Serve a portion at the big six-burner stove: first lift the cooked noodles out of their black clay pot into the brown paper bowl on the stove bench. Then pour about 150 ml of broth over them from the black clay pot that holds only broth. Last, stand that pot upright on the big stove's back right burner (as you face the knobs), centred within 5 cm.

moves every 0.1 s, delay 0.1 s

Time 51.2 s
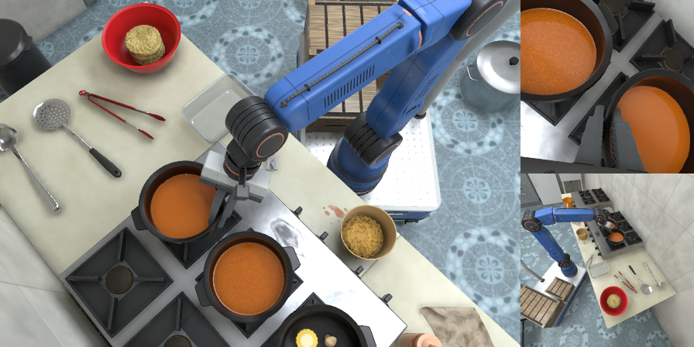C569 R480729308468587463406477527011

R501491503501500504500
R501493502501500505500
R501495501501500505500
hold
R500494502502500504500
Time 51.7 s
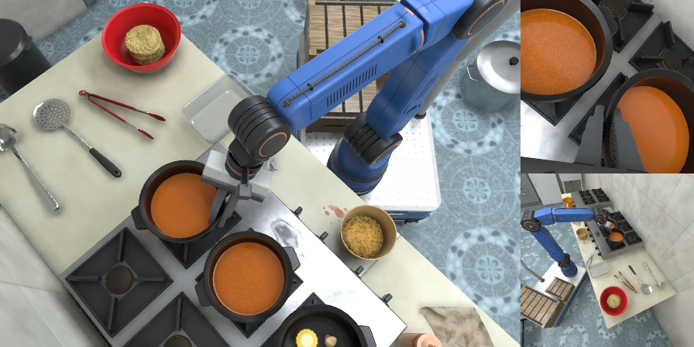C569 R480728308467587463407476527011

hold
R500495502501500504500
hold
hold
R501494502
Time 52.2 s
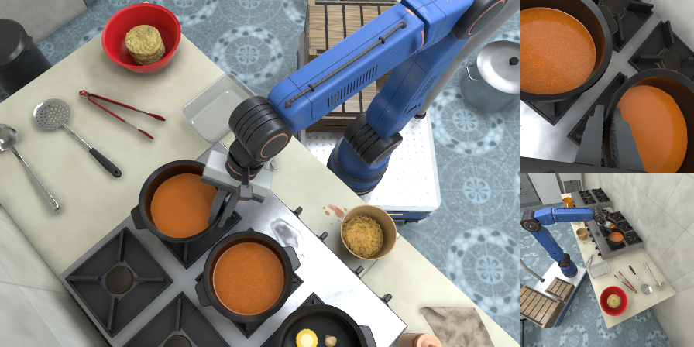C569 R480728308466587463407475527011

hold
R500494502
hold
R500494502
hold
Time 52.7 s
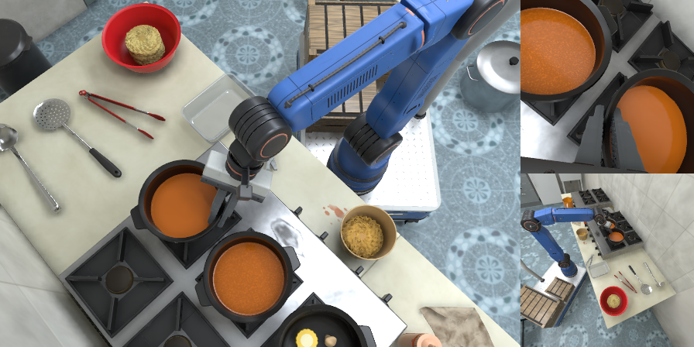C569 R480728308466587463407475527011

hold
hold
R501486503
R501477503502500504500
R501468503503500505500
